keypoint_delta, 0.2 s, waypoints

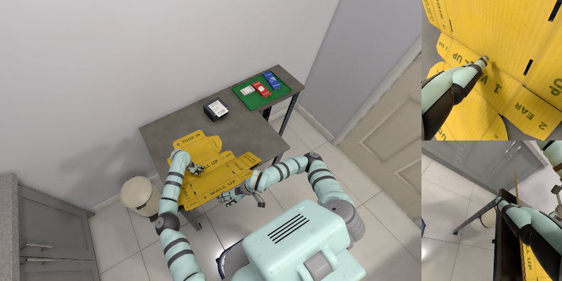R 59 945 265, 14 99 0, -99 14 -1, 26, tips 47 87 62, 23 120 82, 5 130 83. L -196 1018 434, -48 88 -1, -83 -46 -30, 25, tips 47 -87 62, 22 -120 81, 5 -130 84. Base. Camera 1852, -6 85 53, 100 7 0

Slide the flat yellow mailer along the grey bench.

R499500501496501500505499500i500500500m501499502 L502509498504502503478490492t500500501i500500500m513515513 B500500500
